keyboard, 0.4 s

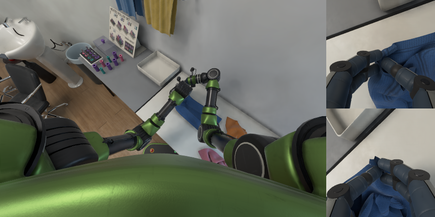R 151 684 511, -39 84 39, 92 31 25, 0, tips 0 -6 145, 12 5 148, -12 6 145. L 80 684 438, -39 84 38, 88 21 43, 0, tips 0 9 145, 12 -6 147, -12 -7 147. Base. Head 3 66. Camera 1600, 0 91 41, 100 0 0

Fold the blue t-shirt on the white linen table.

R> d22 r40 s15 i5 e3 j4 thumb 0 -1 1 L> d18 r40 s10 i5 e3 j4
